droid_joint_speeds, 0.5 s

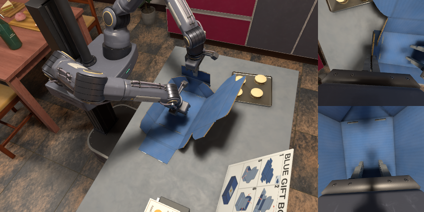R joints 9 65 29 85 -42 41 -51, 525 -14 868, 1 35 -94, 100 -1 0, 45. L joints -7 45 6 87 -37 59 33, 526 155 970, 0 13 -99, -1 -99 -13, 2. Torso joints 584. Base. Camera 830 -576 1759, -37 48 -79, 86 50 -10

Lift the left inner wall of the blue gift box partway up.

[0.00, 0.00, 0.00, 0.00, 0.00, 0.00, 0.00, 0.59, -0.50, 0.32, -0.16, -0.27, -0.19, 0.43, 0.40, 0.78, 0.000, 0.000, 0.000, 0.000]
